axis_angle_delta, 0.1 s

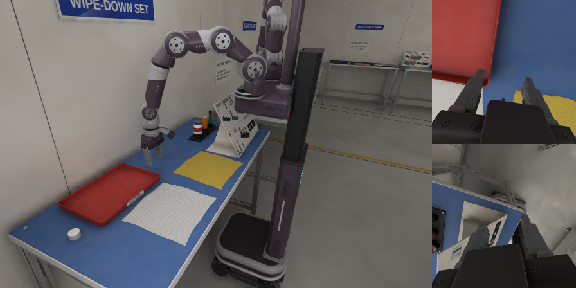R 172 -414 274, 0 0 -100, -86 -51 0, 53. L 401 412 78, 1 0 -100, -1 -100 0, 62. Base. Camera -212 1144 608, 36 -82 -44, -91 -41 2

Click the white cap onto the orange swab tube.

right position: -0.1 0.1 0.0; rotation: 0.01 0.11 -0.99 0.4
left position: -0.1 3.2 -0.7; rotation: 0.99 -0.12 0.01 0.6
base: 0.0 0.0 0.0
